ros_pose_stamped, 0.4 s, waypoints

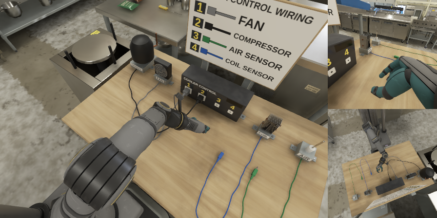R 540 -105 88, 61 -2 -79, -1 -100 2, 15, tips 13 20 104, 13 59 105, 6 37 63. Base. Camera 192 -204 706, 43 36 -83, 61 -79 -3
pose: {position: {x: 0.5401, y: -0.1048, z: 0.0880}, orientation: {x: 0.946, y: -0.002, z: 0.323, w: 0.009}}
gripper: {position: 0.0150}
thumb: {thumb_x: 0.0128, thumb_y: 0.0203, thumb_z: 0.1043}
index: {index_x: 0.0127, index_y: 0.0591, index_z: 0.1052}
middle: {middle_x: 0.0056, middle_y: 0.0367, middle_z: 0.0626}
base: {forward: 0.0000, left: 0.0000, turn_left: 0.000}

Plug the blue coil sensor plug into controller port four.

pose: {position: {x: 0.4618, y: -0.2235, z: 0.0515}, orientation: {x: 0.926, y: -0.013, z: 0.378, w: 0.007}}
gripper: {position: 0.0154}
thumb: {thumb_x: 0.0129, thumb_y: 0.0198, thumb_z: 0.1043}
index: {index_x: 0.0130, index_y: 0.0590, index_z: 0.1047}
middle: {middle_x: 0.0055, middle_y: 0.0368, middle_z: 0.0627}
base: {forward: 0.0001, left: 0.0000, turn_left: 0.000}
